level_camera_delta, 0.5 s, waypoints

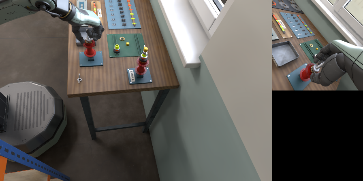R -136 547 586, 0 100 0, 82 0 58, 34, tips 19 29 149, 31 83 150, 8 83 150, -13 48 80. Base. Camera 1467, 11 85 52, 99 -13 0

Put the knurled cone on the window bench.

R500500500500500500488t500505500i500492500m500493500r500500500 B500500500
